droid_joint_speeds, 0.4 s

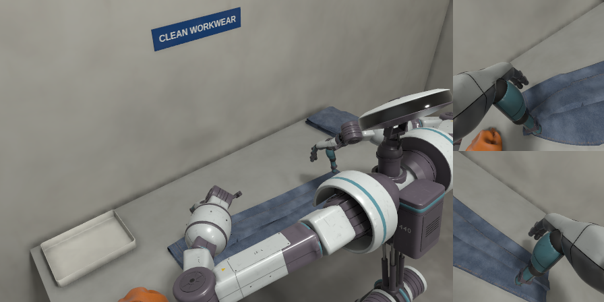R joints 53 74 -55 138 42 -74 64, 502 -274 1026, -3 0 -100, 100 1 -3, 110, tips 21 -8 153, 30 123 155, 5 123 155. L joints 53 80 -57 128 44 -64 61, 546 378 1000, -4 0 -100, -99 -10 4, 110, tips 21 7 153, 30 -123 154, 6 -123 155. Torso joints 549. Base. Camera -425 934 2176, 67 -46 -58, -59 -80 -4

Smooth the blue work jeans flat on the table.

[0.09, -0.50, -0.09, -0.22, 0.06, -0.40, -0.01, 0.07, 0.000, 0.000, 0.000, 0.000, 0.000, 0.000, 0.000, 0.000, 0.000, 0.06, -0.30, -0.02, -0.23, 0.16, -0.28, -0.12, 0.07, 0.000, 0.000, 0.000, 0.000, 0.000, 0.000, 0.000, 0.000, 0.000, 0.000, 0.000, 0.000, 0.000]
